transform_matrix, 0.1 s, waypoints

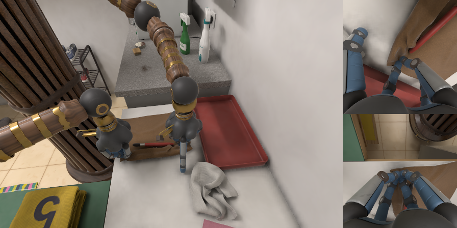R 513 -215 843, 0 0 -100, 34 94 0, 0, tips 0 -10 180, 10 -2 180, 1 8 183, -12 -4 182. L 733 -94 843, 0 1 -100, -97 -26 0, 0, tips 0 12 182, 116 0 177, 0 -5 182, -116 0 177. Base. Camera 834 -444 1419, -26 62 -74, 94 33 -5
right matrix: -0.939 0.343 -0.001 0.513 0.343 0.939 0.001 -0.215 0.002 0.000 -1.000 0.843; gripper: 0.000; thumb: 0.000 -0.010 0.180; index: 0.010 -0.002 0.180; middle: 0.001 0.008 0.183; ring: -0.012 -0.004 0.182
left matrix: 0.262 -0.965 -0.003 0.733 -0.965 -0.262 0.008 -0.094 -0.009 0.001 -1.000 0.843; gripper: 0.000; thumb: 0.000 0.012 0.182; index: 0.116 0.000 0.177; middle: 0.000 -0.005 0.182; ring: -0.116 0.000 0.177
base: 0.000 0.000 0.000

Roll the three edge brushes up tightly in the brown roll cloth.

right matrix: -0.940 0.341 -0.002 0.511 0.341 0.940 0.004 -0.213 0.003 0.003 -1.000 0.852; thumb: 0.000 0.014 0.165; index: -0.023 0.000 0.156; middle: 0.000 -0.030 0.157; ring: 0.024 0.000 0.156
left matrix: 0.270 -0.963 -0.001 0.732 -0.963 -0.270 0.008 -0.091 -0.008 -0.002 -1.000 0.851; thumb: 0.000 -0.016 0.165; index: 0.115 0.000 0.177; middle: 0.000 0.030 0.158
